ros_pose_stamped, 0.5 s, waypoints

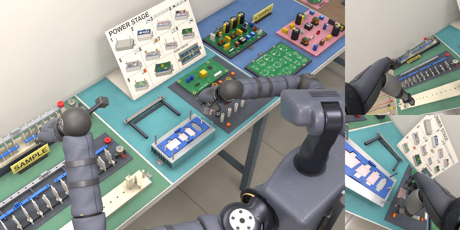R 530 -146 94, -4 -18 -98, 100 4 -5, 18, tips 17 24 107, 17 69 108, 7 45 65, -10 42 57, -22 41 52. L 540 420 353, 0 0 -100, -99 -17 0, 96, tips 15 12 123, 21 -106 124, 4 -106 125, -13 -107 122, -28 -104 102. Base. Camera -208 688 1333, 49 -44 -75, -65 -76 1
right_pose: {position: {x: 0.5296, y: -0.1464, z: 0.0942}, orientation: {x: 0.687, y: 0.721, z: -0.081, w: 0.050}}
right_gripper: {position: 0.0177}
right_thumb: {thumb_x: 0.0170, thumb_y: 0.0240, thumb_z: 0.1066}
right_index: {index_x: 0.0170, index_y: 0.0685, index_z: 0.1077}
right_middle: {middle_x: 0.0066, middle_y: 0.0449, middle_z: 0.0648}
right_ring: {ring_x: -0.0097, ring_y: 0.0417, ring_z: 0.0575}
right_little: {little_x: -0.0217, little_y: 0.0413, little_z: 0.0517}
left_pose: {position: {x: 0.5397, y: 0.4203, z: 0.3531}, orientation: {x: -0.764, y: 0.645, z: 0.001, w: 0.001}}
left_gripper: {position: 0.0960}
left_thumb: {thumb_x: 0.0151, thumb_y: 0.0120, thumb_z: 0.1231}
left_index: {index_x: 0.0211, index_y: -0.1057, index_z: 0.1242}
left_middle: {middle_x: 0.0040, middle_y: -0.1062, middle_z: 0.1253}
left_ring: {ring_x: -0.0125, ring_y: -0.1069, ring_z: 0.1215}
left_little: {little_x: -0.0281, little_y: -0.1044, little_z: 0.1022}
base: {forward: 0.0000, left: 0.0000, turn_left: 0.000}

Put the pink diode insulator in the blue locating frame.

right_pose: {position: {x: 0.5336, y: -0.0929, z: 0.0594}, orientation: {x: 0.686, y: 0.719, z: -0.093, w: 0.058}}
right_gripper: {position: 0.0023}
right_thumb: {thumb_x: 0.0165, thumb_y: 0.0259, thumb_z: 0.1052}
right_index: {index_x: 0.0177, index_y: 0.0642, index_z: 0.1061}
right_middle: {middle_x: 0.0066, middle_y: 0.0450, middle_z: 0.0648}
right_ring: {ring_x: -0.0098, ring_y: 0.0419, ring_z: 0.0574}
right_little: {little_x: -0.0214, little_y: 0.0414, little_z: 0.0516}
left_pose: {position: {x: 0.5396, y: 0.4205, z: 0.3528}, orientation: {x: -0.764, y: 0.645, z: 0.000, w: 0.000}}
